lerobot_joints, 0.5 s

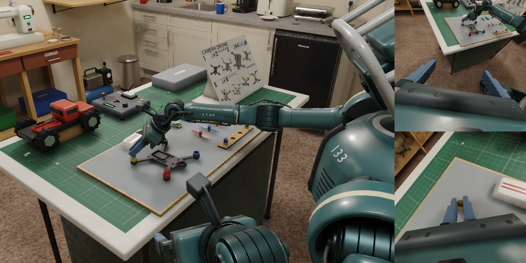R joints 71 16 -61 44 -110 50 -12, 745 -121 68, 59 37 -72, 53 -85 -1, 15. L joints -8 57 58 143 -72 90 -2, 303 282 268, 59 -56 -58, -69 -72 -1, 110. Torso joints 325. Base. Camera 126 634 674, 39 -78 -48, -89 -45 1
{"right_j1.pos": 71.4, "right_j2.pos": 16.3, "right_j3.pos": -60.8, "right_j4.pos": 44.4, "right_j5.pos": -110.4, "right_j6.pos": 49.6, "right_j7.pos": -12.1, "right_grip.pos": 13, "left_j1.pos": -8.2, "left_j2.pos": 56.8, "left_j3.pos": 57.6, "left_j4.pos": 143.0, "left_j5.pos": -71.5, "left_j6.pos": 89.6, "left_j7.pos": -1.9, "left_grip.pos": 100, "t1.pos": 324.8, "forward.pos": 0.0, "left.pos": 0.0, "turn_left.pos": 0.0}

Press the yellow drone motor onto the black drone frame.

{"right_j1.pos": 69.3, "right_j2.pos": 14.6, "right_j3.pos": -60.7, "right_j4.pos": 40.6, "right_j5.pos": -109.5, "right_j6.pos": 46.6, "right_j7.pos": -15.3, "right_grip.pos": 0, "left_j1.pos": -8.3, "left_j2.pos": 57.2, "left_j3.pos": 57.0, "left_j4.pos": 142.7, "left_j5.pos": -71.8, "left_j6.pos": 89.2, "left_j7.pos": -1.9, "left_grip.pos": 100, "t1.pos": 324.5, "forward.pos": 0.0, "left.pos": -0.2, "turn_left.pos": 0.0}
